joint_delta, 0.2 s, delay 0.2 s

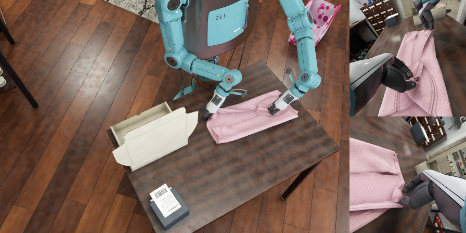R joints 6 0 -30 97 -33 -113 84, 326 -183 32, -23 -3 -97, 38 -92 -6, 18, tips 15 30 125, 21 63 125, 4 63 125. L joints 43 19 -53 60 77 -67 -39, 440 92 36, -37 -3 -93, -39 91 13, 17, tips 16 -31 125, 21 -63 125, 4 -63 125. Torso joints 415. Base. Camera 969 -683 1334, -46 23 -86, 47 88 -2

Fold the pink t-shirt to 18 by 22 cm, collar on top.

R501503503502502501497512t500494500i500507500m500506500 L502497500492501500495512t500506500i500494500m500494500
